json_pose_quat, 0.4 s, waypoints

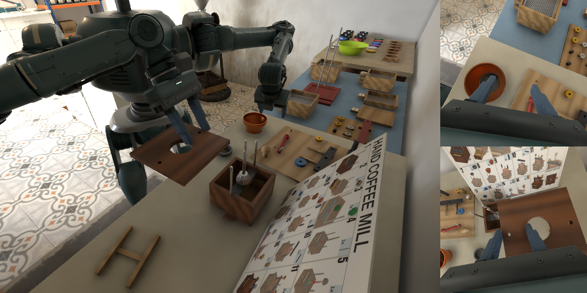R 419 55 241, 43 26 -87, 52 -86 0, 49. L 215 423 96, -32 39 -86, 78 63 -1, 74. Base. Camera 804 -62 512, -72 32 -62, 42 91 -2
{"right": {"position": [0.419, 0.055, 0.241], "rotation": [0.068, -0.930, -0.259, -0.251], "gripper": 0.049}, "left": {"position": [0.215, 0.423, 0.096], "rotation": [0.237, -0.417, -0.871, -0.109], "gripper": 0.074}, "base": [0.000, 0.000, 0.000]}

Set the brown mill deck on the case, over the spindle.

{"right": {"position": [0.434, 0.204, 0.226], "rotation": [0.065, -0.933, -0.250, -0.250], "gripper": 0.039}}
